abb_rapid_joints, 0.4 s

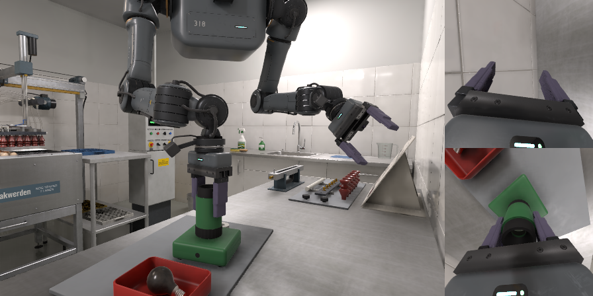R joints 9 4 -23 80 -71 -82 -31, 383 -78 110, 0 0 -100, -83 -55 0, 58. L joints -31 -6 9 123 -2 -37 99, 415 301 254, 81 11 -58, -54 -26 -80, 94. Torso joints 740. Base. Camera 957 -158 282, -98 18 -7, 18 98 1
T_ROB_R: MoveAbsJ [9.4,3.8,-22.8,80.2,-70.8,-82.3,-30.9], vmax, fine, tool0;
T_ROB_R: g_MoveTo 57.7;
T_ROB_L: MoveAbsJ [-31.3,-6.2,8.5,123.2,-1.9,-36.9,99.4], vmax, fine, tool0;
T_ROB_L: g_MoveTo 94.0;
Set_torso [739.5];
Set_base [0.0,0.0,0.0];

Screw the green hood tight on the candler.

T_ROB_R: MoveAbsJ [3.9,1.8,-20.1,84.6,-51.3,-86.1,-9.7], vmax, fine, tool0;
T_ROB_R: g_MoveTo 48.0;
Set_base [-0.1,0.0,0.0];
